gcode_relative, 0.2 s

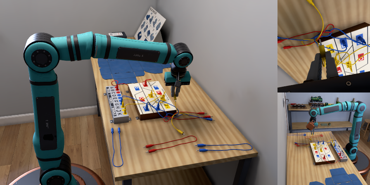R 652 -67 951, 8 21 -98, -94 34 0, 11. Camera 20 -981 1604, 37 78 -51, 90 -43 1

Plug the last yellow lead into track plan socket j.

G91 G1 X0.2 Y10.1 Z0.9 A4.6 B-2.1 C-12.7 S0.1
